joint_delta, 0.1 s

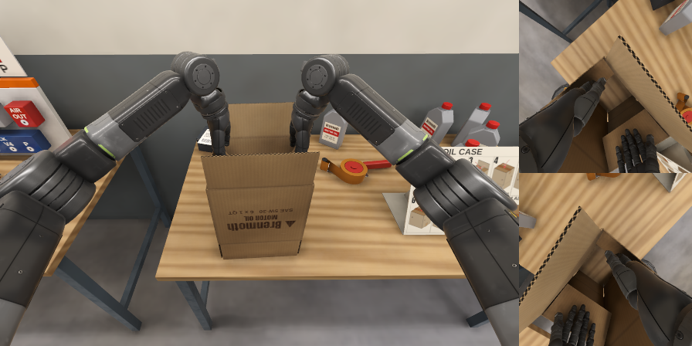R joints 75 19 -56 74 77 -97 136, 555 -23 1109, 1 82 -57, 7 -57 -82, 27, tips 56 104 74, 27 143 98, 4 148 108, -17 143 100, -40 122 85. L joints 78 21 -61 76 81 -93 142, 553 18 1115, 6 -82 -57, -5 -57 82, 27, tips 56 -104 74, 27 -143 97, 4 -148 109, -18 -143 100, -40 -122 86. Torso joints 385. Base. Head 0 43. Camera 76 0 1482, 72 0 -69, 0 -100 0

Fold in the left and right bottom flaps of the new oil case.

R494509496502495499493502t500500500i500500499m501504495r500502498l500499501 L494509497501497499491503t500500500i500500500m499494491r500498498l500500500 B500500500 E499500
